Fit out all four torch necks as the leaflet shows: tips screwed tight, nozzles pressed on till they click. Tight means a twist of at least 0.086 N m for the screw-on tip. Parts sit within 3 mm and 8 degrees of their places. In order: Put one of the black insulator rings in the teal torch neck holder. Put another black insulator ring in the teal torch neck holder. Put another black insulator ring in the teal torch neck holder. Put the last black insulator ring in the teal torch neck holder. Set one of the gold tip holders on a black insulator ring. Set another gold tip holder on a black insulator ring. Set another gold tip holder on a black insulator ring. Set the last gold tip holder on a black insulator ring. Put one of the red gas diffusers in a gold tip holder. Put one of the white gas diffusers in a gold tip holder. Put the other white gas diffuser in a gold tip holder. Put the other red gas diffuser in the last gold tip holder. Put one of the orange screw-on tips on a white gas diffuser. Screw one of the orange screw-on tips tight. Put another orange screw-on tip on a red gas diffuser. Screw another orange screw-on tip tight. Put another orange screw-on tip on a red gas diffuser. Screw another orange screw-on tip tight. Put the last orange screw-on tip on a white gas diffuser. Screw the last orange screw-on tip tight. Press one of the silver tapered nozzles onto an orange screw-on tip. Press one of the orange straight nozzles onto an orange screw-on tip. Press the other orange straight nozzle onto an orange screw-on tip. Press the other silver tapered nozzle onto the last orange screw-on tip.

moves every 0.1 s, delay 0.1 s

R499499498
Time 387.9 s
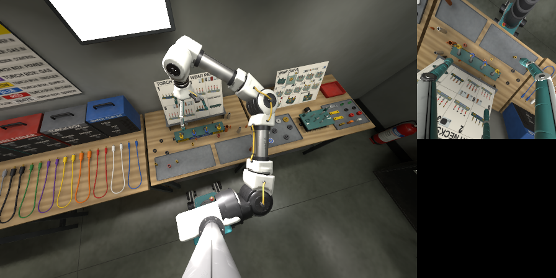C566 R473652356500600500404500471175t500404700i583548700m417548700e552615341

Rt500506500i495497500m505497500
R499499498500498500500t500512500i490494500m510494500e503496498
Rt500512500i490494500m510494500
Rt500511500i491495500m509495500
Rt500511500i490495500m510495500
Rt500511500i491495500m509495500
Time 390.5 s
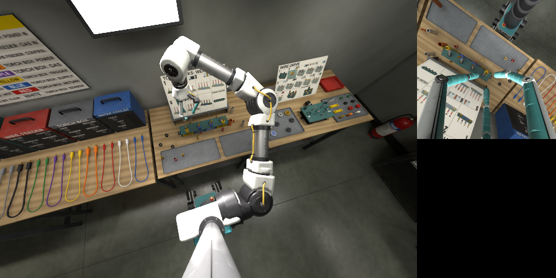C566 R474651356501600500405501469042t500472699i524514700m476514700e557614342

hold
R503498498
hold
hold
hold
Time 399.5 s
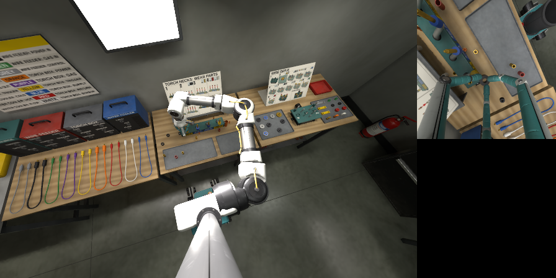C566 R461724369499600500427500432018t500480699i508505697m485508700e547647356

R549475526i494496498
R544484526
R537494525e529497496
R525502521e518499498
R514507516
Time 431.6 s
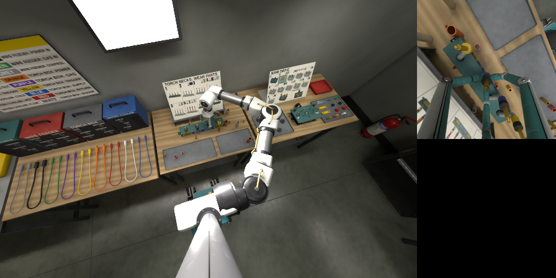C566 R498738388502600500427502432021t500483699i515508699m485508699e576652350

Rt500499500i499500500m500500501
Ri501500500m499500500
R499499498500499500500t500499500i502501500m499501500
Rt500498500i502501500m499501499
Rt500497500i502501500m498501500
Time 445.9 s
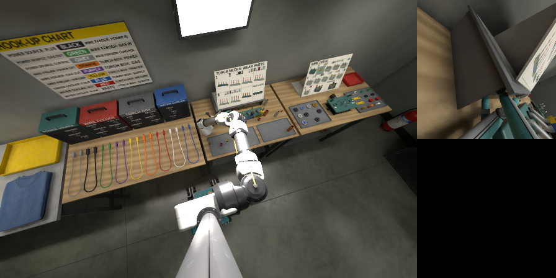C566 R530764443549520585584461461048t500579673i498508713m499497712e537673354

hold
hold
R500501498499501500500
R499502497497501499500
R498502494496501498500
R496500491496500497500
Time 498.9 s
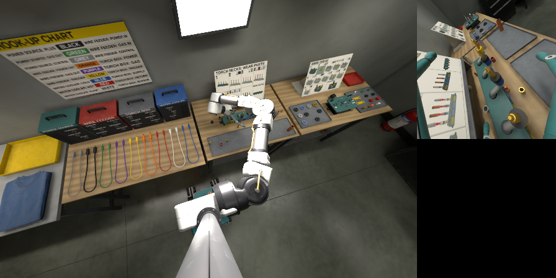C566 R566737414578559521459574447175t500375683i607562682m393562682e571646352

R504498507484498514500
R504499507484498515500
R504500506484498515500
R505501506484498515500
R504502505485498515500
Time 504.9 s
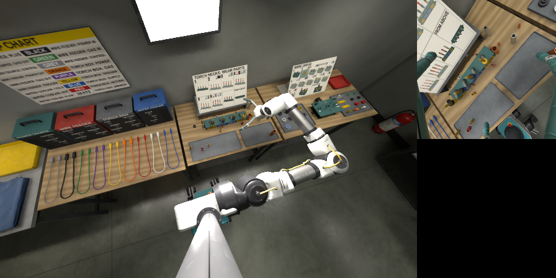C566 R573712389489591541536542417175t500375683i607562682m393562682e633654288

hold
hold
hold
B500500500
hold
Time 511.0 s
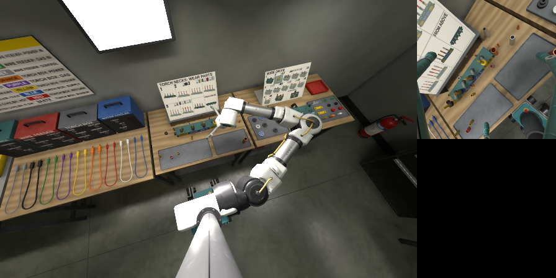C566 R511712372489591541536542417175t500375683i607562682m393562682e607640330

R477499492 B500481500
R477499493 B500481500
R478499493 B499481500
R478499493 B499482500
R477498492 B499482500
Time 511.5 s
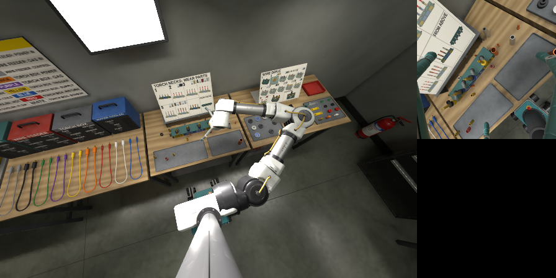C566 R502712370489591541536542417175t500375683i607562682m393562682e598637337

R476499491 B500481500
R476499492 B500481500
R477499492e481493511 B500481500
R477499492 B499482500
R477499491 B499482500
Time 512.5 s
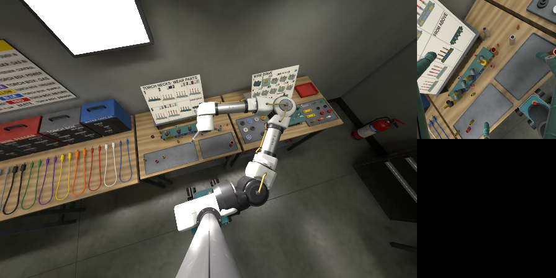C566 R485712365489591541536542417175t500375683i607562682m393562682e580633347

R477498492 B499482500
R477499492 B499482500
R477499492 B500482500
R478499492 B500482500
R478499493e479495505 B500482500
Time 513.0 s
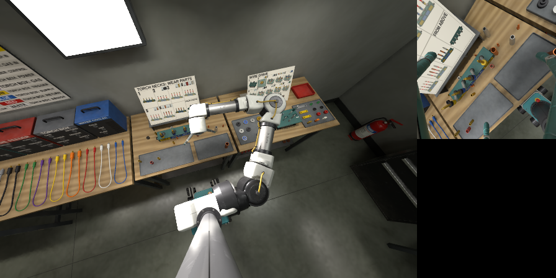C566 R476712362489591541536542417175t500375683i607562682m393562682e569633351

R478499493e480497505 B499482500
R479499493e479497504 B499483500
R479499492 B499483500
R478499493 B500483500
R478499493 B500483500
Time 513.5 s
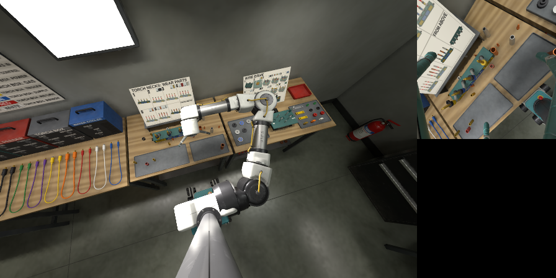C566 R467712360489591541536542417175t500375683i607562682m393562682e559631353

R479499493 B500483500
R480499493 B499484500
R480498492 B499484500
R480498493 B499484500
R480499493 B500484500
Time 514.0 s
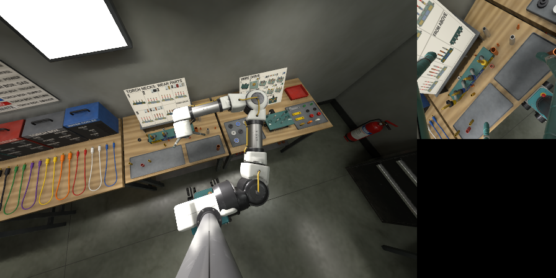C566 R458712357489591541536542417175t500375683i607562682m393562682e549631354

R481499494 B500484500
R481499494 B500485500
R481499493 B499485500
R482499493 B499485499
R481499493 B500485500
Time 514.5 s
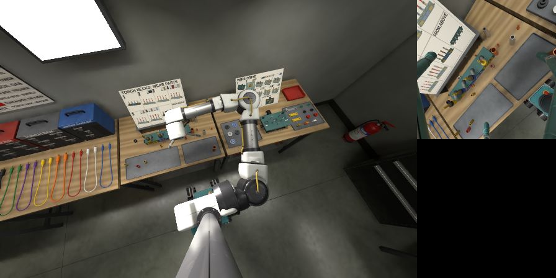C566 R451712355489591541536542417175t500375683i607562682m393562682e542631354

R483499494e484499499 B500486500
R482500494e484499499 B500486500
R483499494e484497498 B499487500
R483499493e486500499 B500487500
R483499494e486501499 B500487500
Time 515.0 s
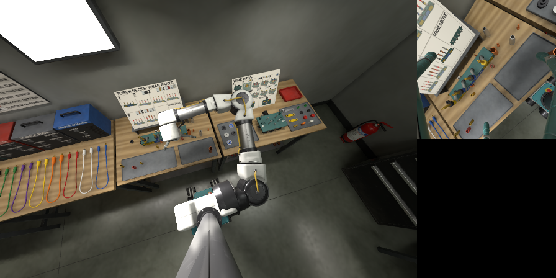C566 R443712353489591541536542417175t500375683i607562682m393562682e533631354

R484499494e487502499 B500487500
R485499495e486500498 B499488500
R485499494e486501498 B499488500
R485499494 B500488500
R485499495 B500489500
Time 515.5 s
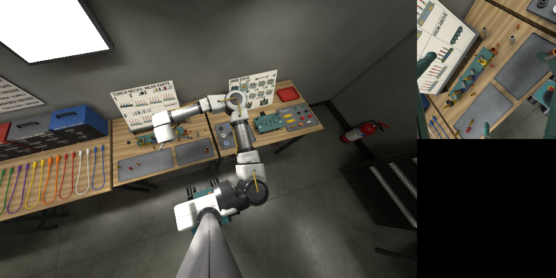C566 R438712352489591541536542417175t500375683i607562682m393562682e527631353

R487499496 B500489500
R487499495 B500489500
R487499494 B500490500
R488499495 B499491500
R488499495 B499491500
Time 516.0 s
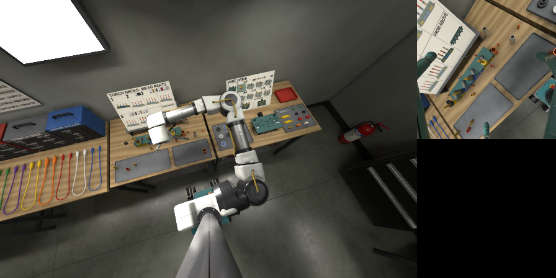C566 R432712350489591541536542417175t500375683i607562682m393562682e521631352

R488499495 B500491500
R489499496 B500491500
R489500497 B500492500
R490499496 B500492500
R491499496 B500493500
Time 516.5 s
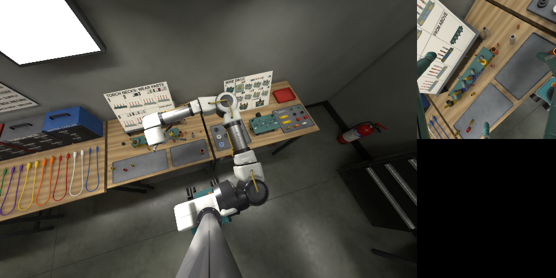C566 R428712349489591541536542417175t500375683i607562682m393562682e518632351

R491499496 B500493500
R492499496 B500494500
R491499496 B500494500
R493499497 B499494500
R493499497 B499494500
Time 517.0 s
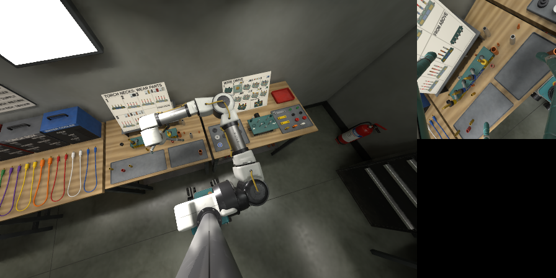C566 R425712348489591541536542417175t500375683i607562682m393562682e515632350

R494499497 B500495500
R494499497 B500496500
R494500498 B500496500
R495499497 B500497500
R496499497 B500497500
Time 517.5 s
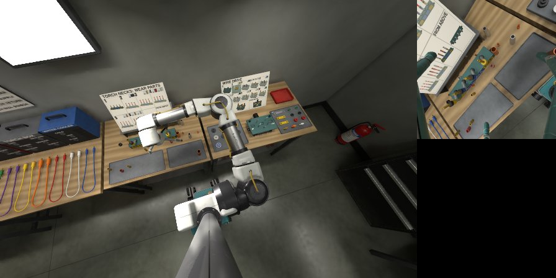C566 R422712348489591541536542417175t500375683i607562682m393562682e512632350

R496499498
B500498500
R497499498
B500498500
R498499498
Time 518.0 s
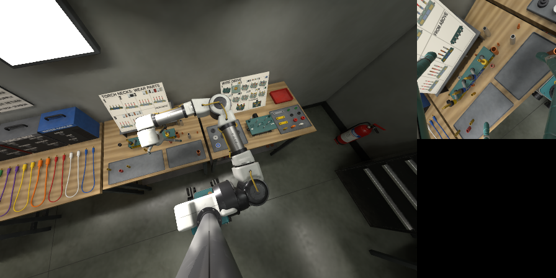C566 R421712347489591541536542417175t500375683i607562682m393562682e511632349

hold
hold
hold
hold
hold
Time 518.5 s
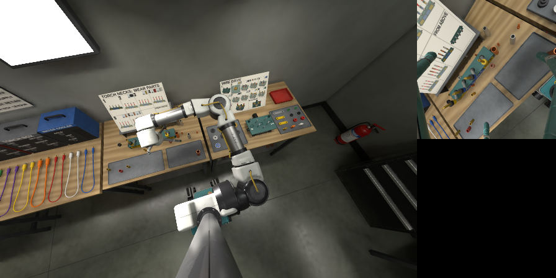C566 R421712347489591541536542417175t500375683i607562682m393562682e511632349

Re502503501
Re502505501
R500498499e502506501
Re502507501
Re502508501
R499499498e501510500
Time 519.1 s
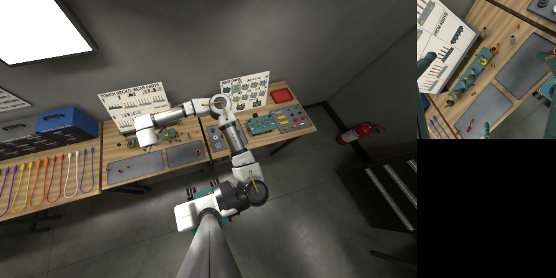C566 R421708346489591541536542417175t500375683i607562682m393562682e511631348

Re502512501
Re502512501
Re501513501
Re502514502
Re501515502
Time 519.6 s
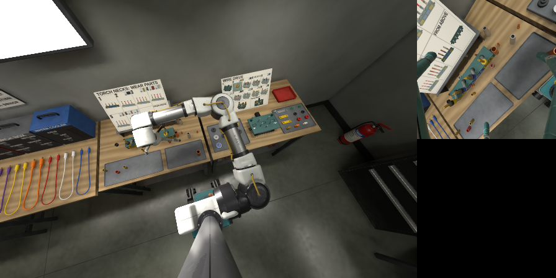C566 R422699342489591541536542417175t500375683i607562682m393562682e513626345

Re501515502
Re500516502
Re500517503
Re499517503
Re499517503
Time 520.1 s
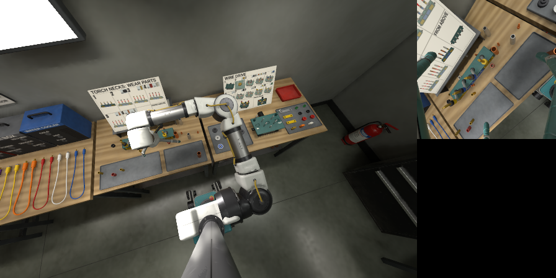C566 R425686334489591541536542417175t500375683i607562682m393562682e516620337

Re499517504
Re498517504
Re498516504
Re498515504
Re498512503
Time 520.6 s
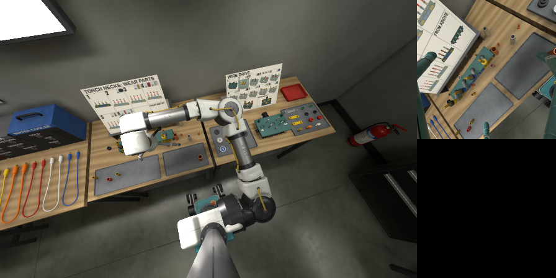C566 R428675325489591541536542417175t500375683i607562682m393562682e517616330

Re498511503
R499500498
Re499509503
hold
hold
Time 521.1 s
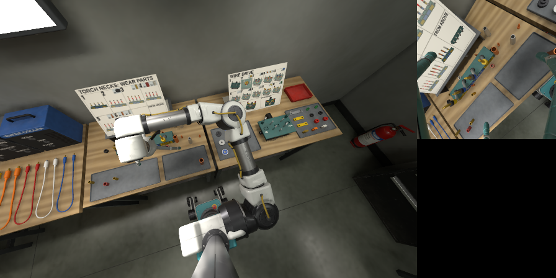C566 R430668317489591541536542417175t500375683i607562682m393562682e519612323

hold
hold
hold
hold
hold
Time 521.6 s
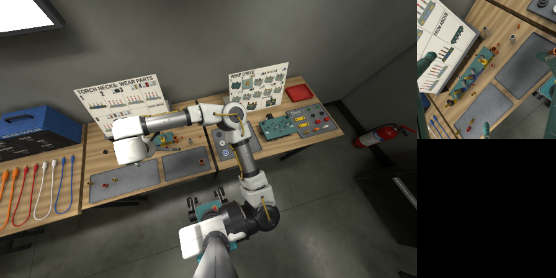C566 R430668317489591541536542417175t500375683i607562682m393562682e519611322

hold
hold
hold
hold
R500501499
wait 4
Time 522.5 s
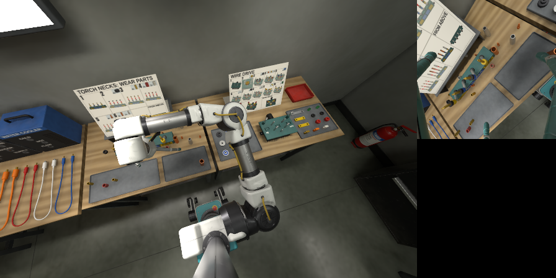C566 R430668317489591541536542417175t500375683i607562682m393562682e519612322

R499492498499502502500
R499484499498504504500
R498471500496508508500
R497462503494512511500
R491460507492515515500
R485466512491517517500
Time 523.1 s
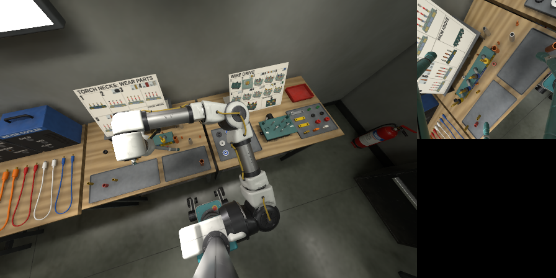C566 R429657318483591537521540411175t500375683i607562682m393562682e522609322

R477485518489520519500
R472505524486524521500
R469526529482528524500
R470539531478531527500
R473548530475532528500
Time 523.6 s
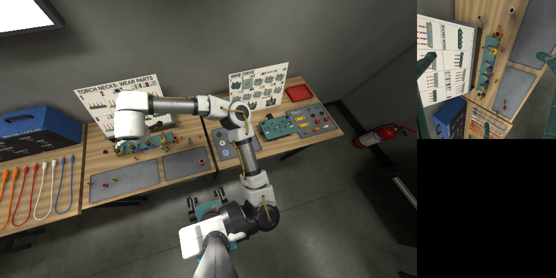C566 R417659327465590526477519405175t500375683i607562682m393562682e525619328

R475552529472533527500
R478554528471531525500
R479554528470530523500
R482554528472526521500
R484551527475523518500
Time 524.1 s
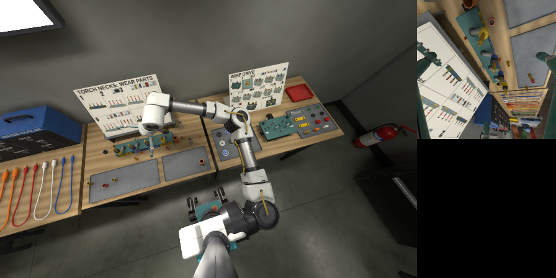C566 R407679338444582513441472424175t500375683i607562682m393562682e533646335

R488545524480517513500
R490537520484512510500
R493526515490508506500
R496518510493505504500
R498509505
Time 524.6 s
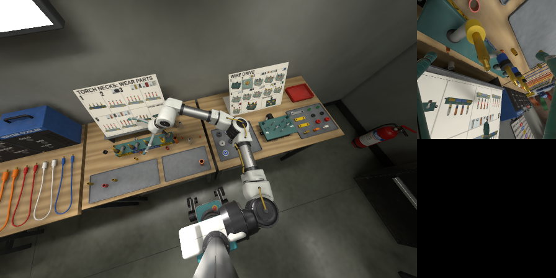C566 R402695346433574506434445448175t500375683i607562682m393562682e536662335

hold
hold
R499499499
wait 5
R499498498
hold
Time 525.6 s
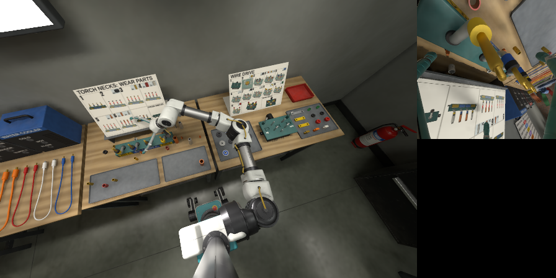C566 R401697348432574505434443450175t500375683i607562682m393562682e536663335

hold
hold
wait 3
R501494494
R503488488
R505480481501500500500
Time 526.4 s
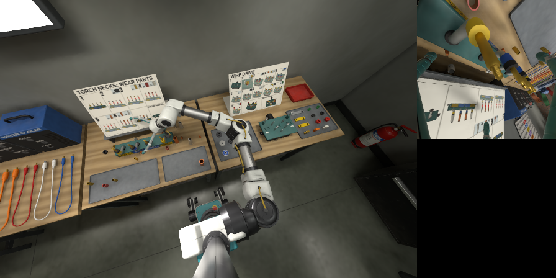C566 R402695346432574505434443451175t500375683i607562682m393562682e537662335

R506476476502498500500
R506476476506494500500
R506478480509490500500
R506481484513487500500
R506483486514485499500
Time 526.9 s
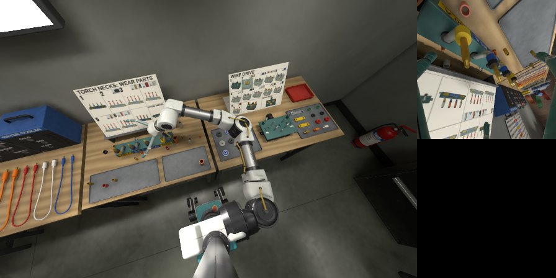C566 R404686338432573506439448440175t500375683i607562682m393562682e539657336

R507483488516484499500
R507484489516484499500
R508485491516484499500
R508486493516484499500
R508486494516484499500
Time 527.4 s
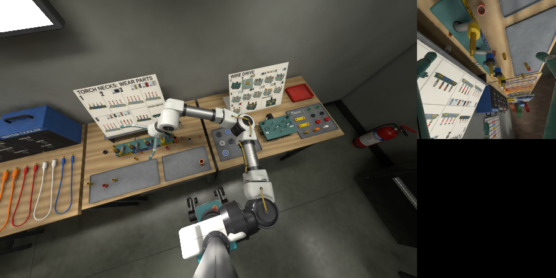C566 R407680334431572507456465417175t500375683i607562682m393562682e542653336

R508487495516484499500
R509488496515484499500
R509488498515484499500
R510489499516484499500
R510489501516484499500
